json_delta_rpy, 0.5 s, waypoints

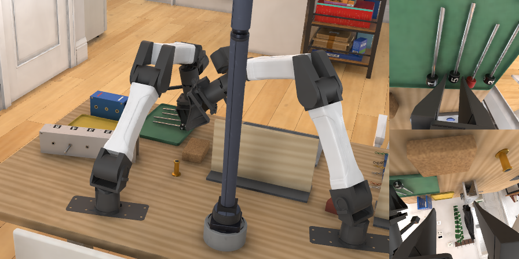R 383 143 907, -2 80 -60, -100 -3 0, 75. L 567 188 823, 14 -19 -97, 97 -19 17, 29. Camera -1098 -46 1634, 89 11 -45, 15 -99 5

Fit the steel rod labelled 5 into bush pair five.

{"right": {"position": {"x": 0.4, "y": 0.5, "z": 0.4}, "rotation": {"roll": -0.6, "pitch": 0.1, "yaw": -0.4}}, "left": {"position": {"x": 1.2, "y": -1.0, "z": -2.3}, "rotation": {"roll": 0.3, "pitch": 0.4, "yaw": 0.3}, "grip": 0.11}}
